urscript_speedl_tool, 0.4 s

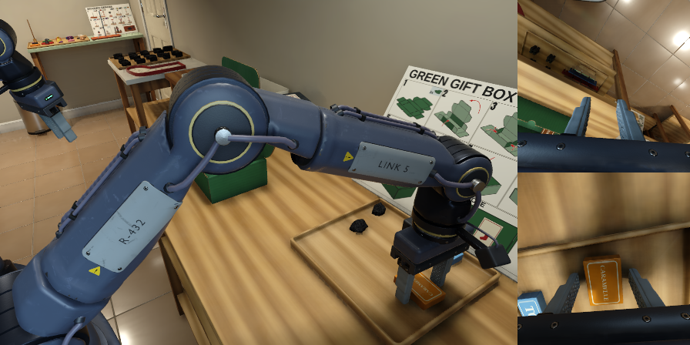R 238 458 376, 1 100 -1, -91 0 -41, 66. L -465 295 707, 14 97 22, -84 0 54, 34. Base. Camera 478, -3 52 86, 100 6 0

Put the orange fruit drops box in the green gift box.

speedl(in_tool([0.000, 0.000, 0.000, 0.00, 0.00, 0.00]), a=5) # right
rq_move(172) # right
speedl(in_tool([0.000, 0.000, 0.000, 0.00, 0.00, 0.00]), a=5) # left
rq_move(176) # left
set_base([0.000, 0.000, 0.000])
